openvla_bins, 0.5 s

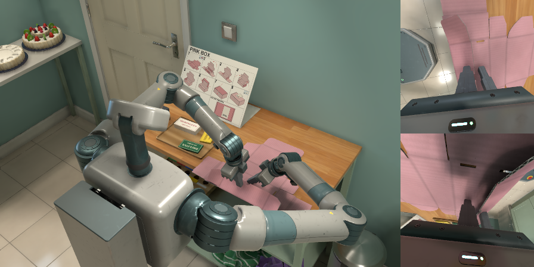R 212 199 1740, -44 36 82, -61 54 -57, 0. L 160 203 1703, 19 62 76, 58 -70 42, 0. Base. Camera 1301, -5 -76 -64

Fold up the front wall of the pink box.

128 128 128 128 128 128 1 128 128 128 128 128 128 0 128 128 128
